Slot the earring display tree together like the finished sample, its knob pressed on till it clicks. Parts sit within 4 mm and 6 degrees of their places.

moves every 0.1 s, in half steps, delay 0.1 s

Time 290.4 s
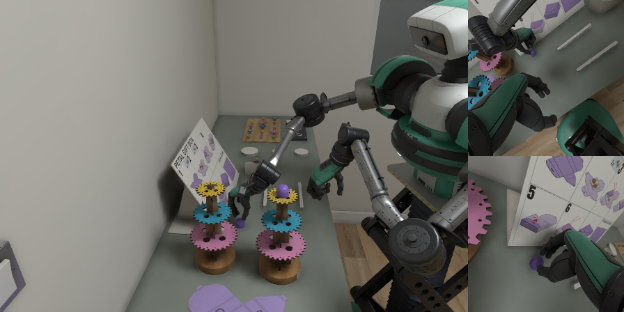C526 R499674494500600500425500566018t515530625i523562626m506564625r490540566l479539560e563601546 L568646479531595508593471478046t515484624i524423625m506423625r490460566l478461560e589621390

Rt500506500i500494500m500495500
Rt499506500i500494500m500495500
Rt499506500i500494500m500495500
Rt500502500i500497500m500499500
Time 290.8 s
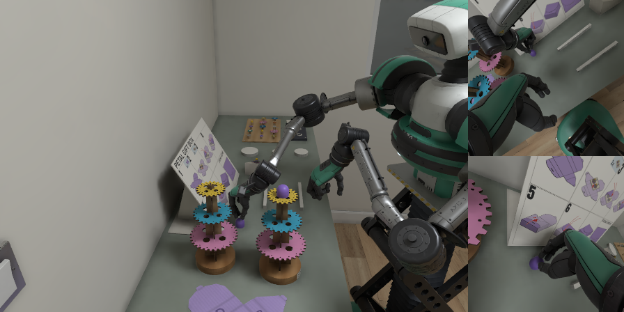C526 R499674494500600500425500566005t515537625i524555626m506558625r490540566l479539560e563601546 L568646479531595508593471478046t515484624i524423625m506423625r490460566l478461560e589622390

Rt500493499i501512500m500507500
Rt500486499i500515500m500513500
Rt500481500i500517500m500517500
Rt500485500i500515499m500514500
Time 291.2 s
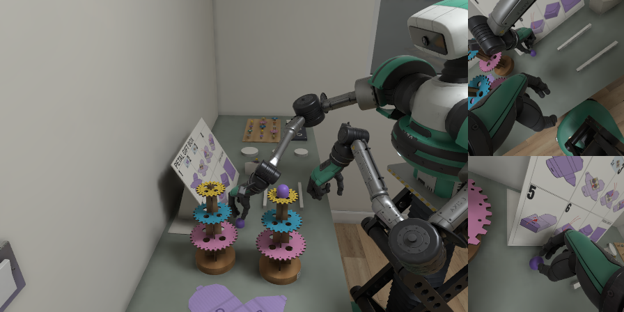C526 R499674494500600500425500566020t515530624i524564626m506565625r490540566l479539560e563601546 L568646479531595508593471478046t515484624i524423625m506423625r490460566l478461560e589621390

hold
Rt500496500
hold
R500500500
R500510500
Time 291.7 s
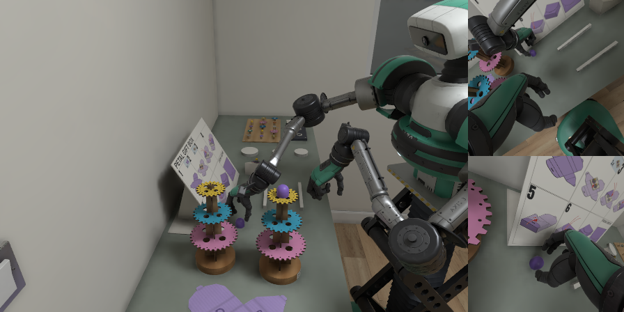C526 R499674494500600500425500566044t515518624i524576625m506576625r490540566l479539560e563601546 L568646479531595508593471478046t515484624i524423625m506423625r490460566l478461560e589621390

R500524500
R500534500
R500532500
R500522500
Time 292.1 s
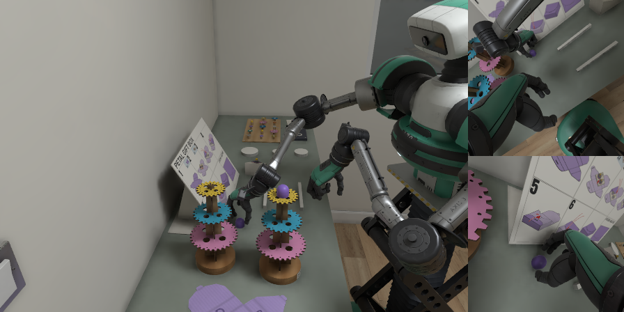C526 R499678494500600500425500566044t515517625i524577625m506576625r490540566l479539560e563603545 L568646479531595508593471478046t515484624i524423625m506423625r490460566l478461560e589621390

hold
hold
Rt500503500i500499500m500499500
Rt500507500i500496500m500495500
hold
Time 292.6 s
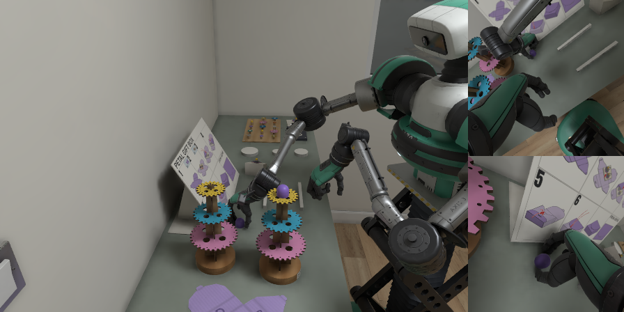C526 R499681494500600500425500566044t515518625i524577625m506576625r490540566l479539560e563604544 L568646479531595508593471478046t515484624i524423625m506423625r490460566l478461560e589621390

Rt500505500i500496500m500495500
Rt500505500i500496500m500495500
Rt500504500i500496500m500495500
Rt500504500i500496500m500495500
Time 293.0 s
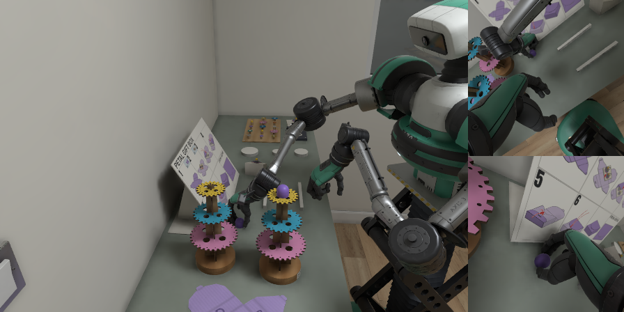C526 R499681494500600500425500566031t515525625i524572625m506570625r490540566l479539560e563604544 L568646479531595508593471478046t515484624i524423625m506423625r490460566l478461560e589621390

Rt500500499i500496500m500499500
Ri500496501
Ri500496500
Rt500506499i499500499m500497499
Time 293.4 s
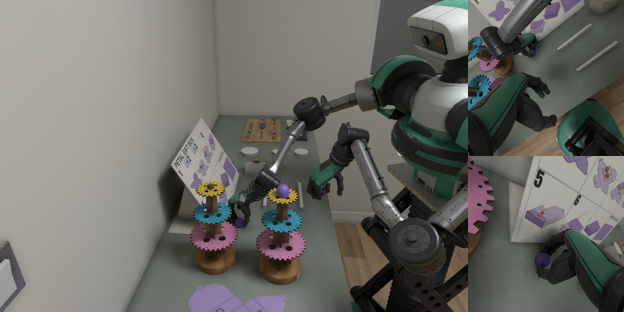C526 R499681494500600500425500566028t515525624i524568625m506568626r490540566l479539560e563604544 L568646479531595508593471478046t515484624i524423625m506423625r490460566l478461560e589621390

Rt501511499i499499499m500495499r500500498l500500498
Rt501510499m500496499r500500497
R500494500t501507499i500497500l501500497
R500486500t500507498i499496499m500495498r500500497
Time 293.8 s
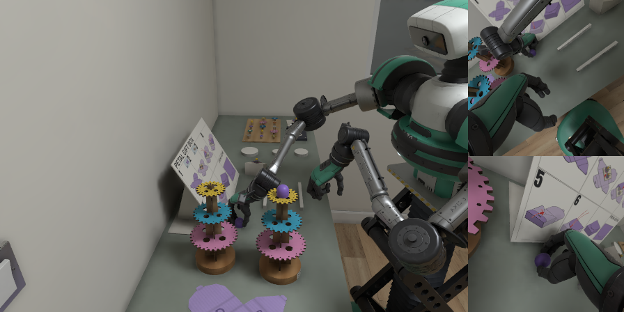C526 R499681494500600500425500566025t515528624i524568625m506568626r490540565l479539558e563604544 L568646479531595508593471478046t515484624i524423625m506423625r490460566l478461560e589621390

R500474500r500500497l501501497
R500464500
R500468500i500497499r500500497l500500498
Rt500508498r500500497l500500498
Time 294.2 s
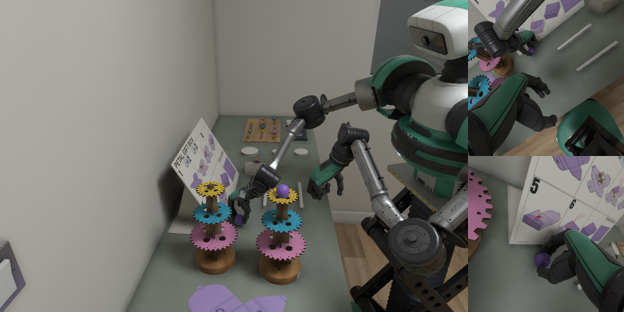C526 R499677494500600500425500566025t515527624i523567625m506567625r490540561l479540555e563602546 L568646479532595508593471478046t515484624i524423625m506423625r490460566l478461560e589621390

Rl500500498
Rr500501497l500501498
hold
R500492500
R500472500500498500500r499501499l500501499
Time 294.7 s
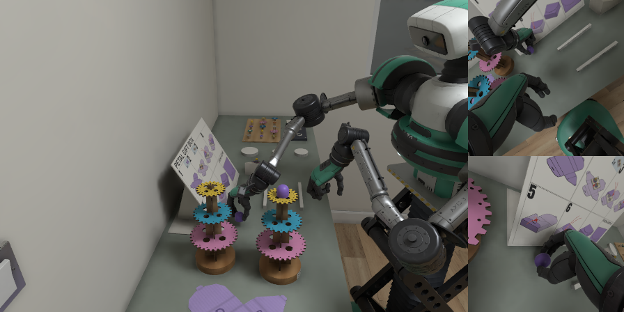C526 R499675494500600500425500566025t515527624i524567625m506567625r490541557l479540552e563602546 L568646479532595508593471478046t515484624i524423625m506423625r490460566l478461560e589622390

R501448496500494500500
R504424480498484498500
R507408465495474497500r500502499l500501499
R504398458493468496500
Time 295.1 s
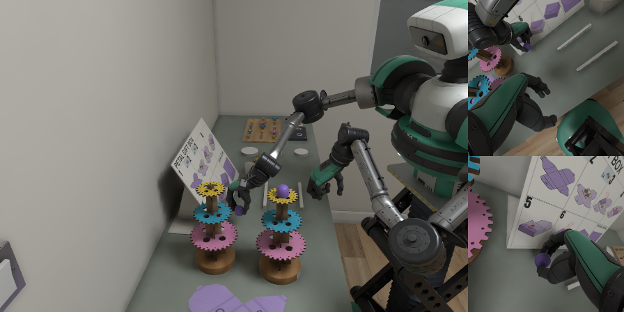C526 R499666493501600499422501563025t515527624i524567625m506567625r490542557l478541551e562598549 L568646479532595508593471478046t515484624i524423625m506423625r490460566l478461560e589621390

R498398461490464498500t500509498
R486396467489464502500i499496499m500495498
R477396471489464506500t500510498
R472400468493464507500
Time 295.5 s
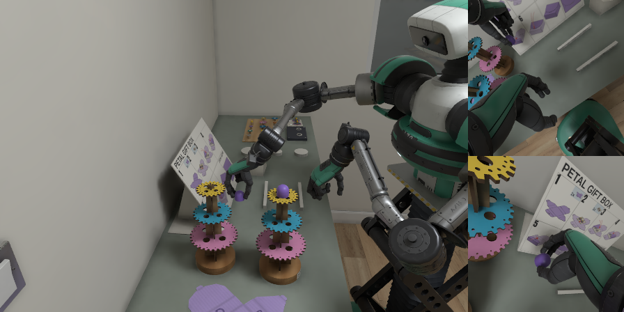C526 R499646485502600494410504543025t515527624i524567625m506567625r490543556l478542551e562590553 L568646479531595508593471478046t515484624i524423625m506423625r490460566l478461560e589622390

R467404459497462505500
R464410446501462504500
R462416435504464503500
R464422427508464502500
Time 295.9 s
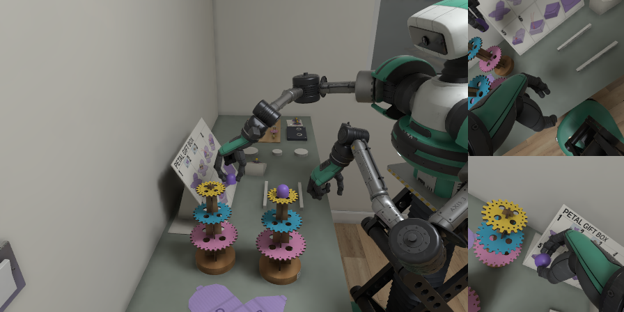C526 R493626477500600491402502518025t515527624i524567625m507567625r490543556l478542551e560582551 L568646479531595508593471478046t515484624i524423625m506423625r490460566l478461560e589621390

R462426425510464502500
R462430423511462504500
R464440425511464504500
R470466437509466504500
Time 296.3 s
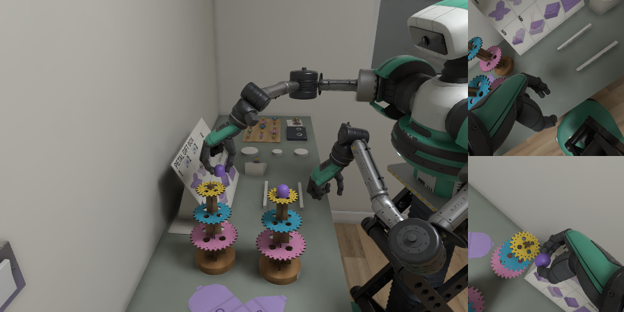C526 R485612462501600498400500493025t515527624i524567625m507567625r490543556l478542551e555575538 L568646479531595508593471478046t515484624i524423625m506423625r490460566l478461560e589621390

R477494453507472504500
R486520477504484503500
R495528493
R500522502
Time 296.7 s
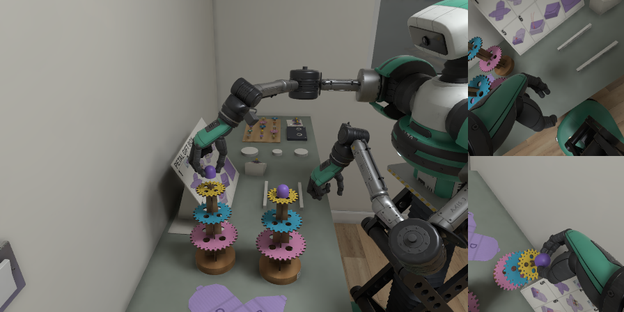C526 R480608452498600504404499473025t515527624i524567625m507567625r490543556l478542551e553573527 L568646478531595508593471478046t515484624i524423625m506423625r490460566l478461560e589621390

hold
hold
R502506500498498498500
R502512500
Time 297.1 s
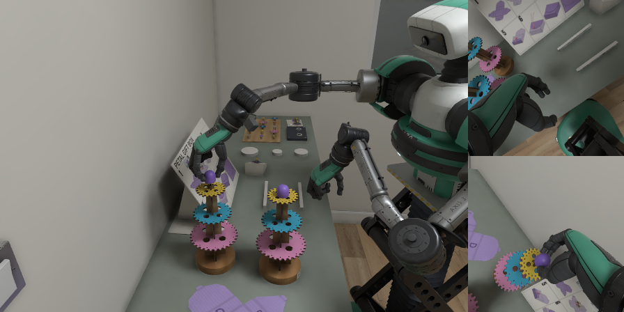C526 R480611452498600503404499474025t515527624i524567625m507567625r490543556l478542551e553574528 L568646479531595508593471478046t515484624i524423625m506423625r490460566l478461560e589621390

R502516502
R502514502
R500512500
R500512500
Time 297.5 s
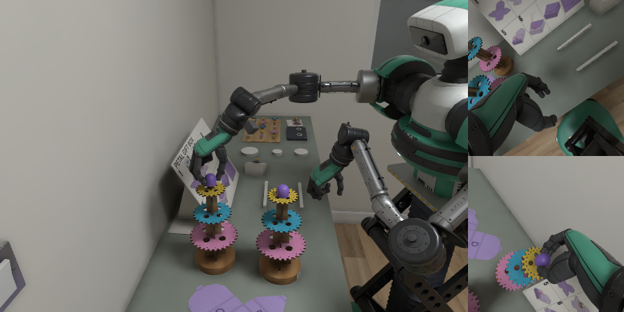C526 R480614453499600502404500473025t515527624i524567625m507567625r490543556l478542551e553575528 L568646479532595508593471478046t515484624i524423625m506423625r490460566l478461560e589622390

R500512498
R500510500t501511497m499494498
hold
hold
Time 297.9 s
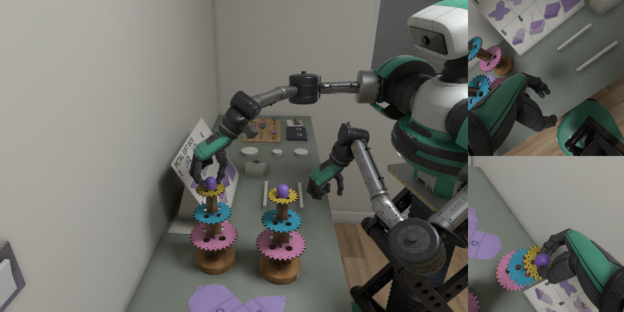C526 R480616452499600503404500473025t515528624i524567625m506567625r490543556l478542551e553576528 L568646479531595508593471478046t515484624i524423625m506423625r490460566l478461560e589621390

hold
R502500500t501513497i500494499m500492498l500500501
R502502500t502522493i499489497m500488496r500500501
R500506500t502528490i498486496m500485494
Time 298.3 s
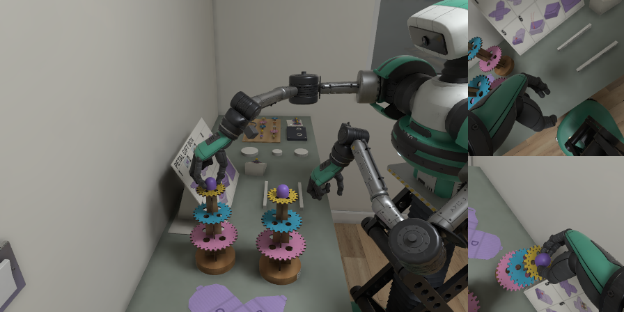C526 R481617452499600503404500473024t515528624i524567625m506567625r490543556l478542551e553577528 L568646479531595508593471478046t515484624i524423625m506423625r490460566l478461560e589621390

R500508500
R500512500m500485494r500500499
R502514500l501500499
R500518500
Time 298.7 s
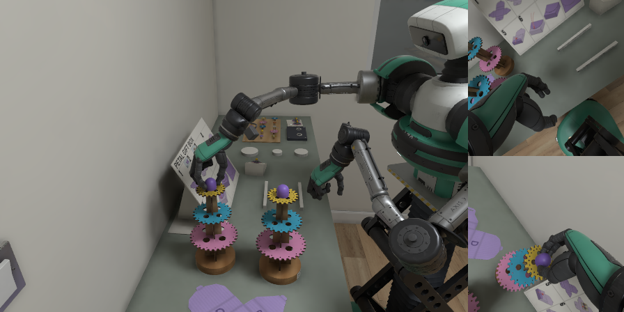C526 R480617452499600502404499473023t515529624i524566625m506566625r490543556l478542551e553577528 L568646479531595508593471478046t515484624i524423625m506423625r490460566l478461560e589621390

R500520502
R500520502
hold
hold
R500510500
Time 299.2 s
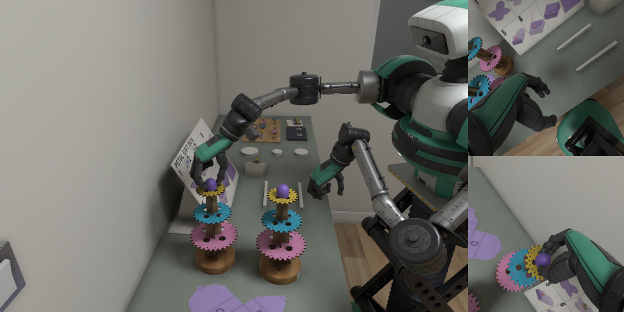C526 R481618452498600502404499473023t515529624i524566625m506566625r490543556l478542551e553577529 L568646479531595508593471478046t515484624i524423625m506423625r490460566l478461560e589621390

R500502500
R500498500
R500494502
R500492500
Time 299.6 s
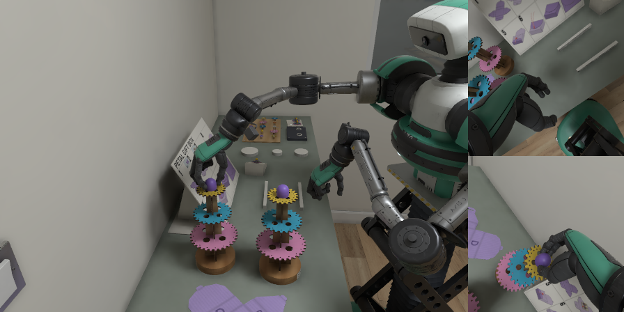C526 R480617452499600502404500473023t515529624i524566625m506566625r490543556l478542551e553577528 L568646479532595508593471478046t515484624i524423625m506423625r490460566l478461560e589622390

R500494500
hold
hold
R500504500
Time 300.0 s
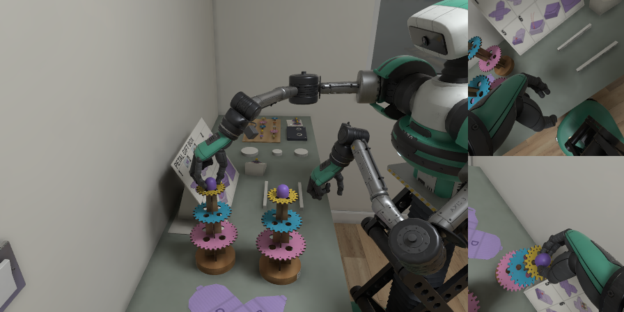C526 R480617452499600502404500473023t515529624i524566625m506566625r490543556l478542551e553576528 L568646479531595508593471478046t515484624i524423625m506423625r490460566l478461560e589621390

R500508500t502522493i499490497m500489496
Rt500507498i500497499m500496499
Rt500499500i500501500m500501500
Rt500499500m500501500
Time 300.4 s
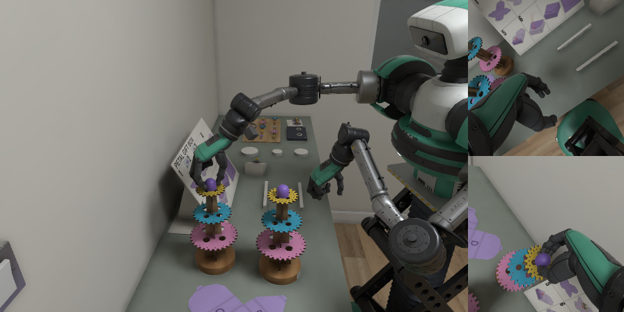C526 R480617452499600502404500473024t515528624i524567625m506567625r490543556l478542551e553577528 L568646479531595508593471478046t515484624i524423625m506423625r490460566l478461560e589621390

Rt500499500i499502500m500502500
Rt500498500i500503500m500502500
Rt500493500i500506500m500506500r500499501l500499501
Rt500491500i500509501m500508500r500499502
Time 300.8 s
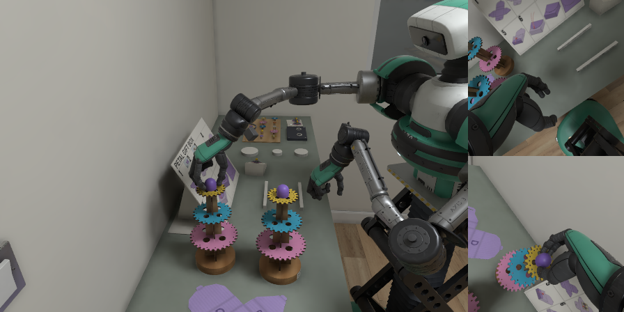C526 R480618452499600503404500473029t515525624i524570625m506569625r490543556l478542551e553577528 L568646479532595508593471478046t515484624i524423625m506423625r490460566l478461560e589622390

Rt500493500i500506500m500505500r500498506l501498505
Rt500497500i500502500r500499504l500499504
Rm501500500r500497505l501498506
Rr500498503l500499504
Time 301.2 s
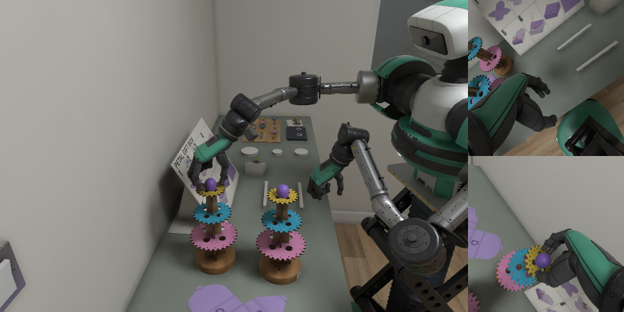C526 R480618452499600503404500473043t514518624i524576625m506576625r490541561l478540555e553577528 L568646479531595508593471478046t515484624i524423625m506423625r490460566l478461560e589621390

Rr500499503l501499504
Rr500500502l500500502
hold
Rr500501502
R502488500
R502466500
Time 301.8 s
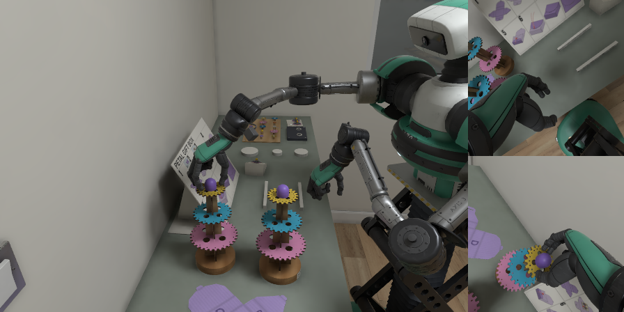C526 R480618452499600503404500473043t514518624i524576625m507576625r490539565l479539559e553577528 L568646479531595508593471478046t515484624i524423625m506423625r490460566l478461560e589621390

R503448517497500504500t501494500i500506500m500506500
R507446546495498507500t501489500i500511500m500511500e509494557
R512462580492496511500t500484500i500516500m500516500
R516486603489496512500t500482500i500517500m500518500
